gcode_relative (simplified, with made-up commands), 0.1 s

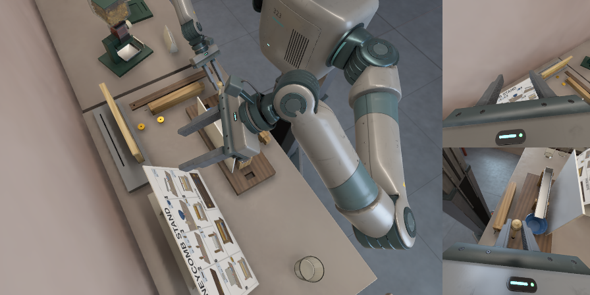R 213 -225 161, 1 70 -71, 100 -1 -1, 27. L 619 135 639, 63 -44 -64, -58 -82 0, 73. Base. Camera 728 370 1178, -28 -32 -91, -76 65 1

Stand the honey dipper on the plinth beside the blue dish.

T1 G91 G1 X-0.1 Y0.2 Z-2.3 A0.0 B0.0 C0.0 S22.1
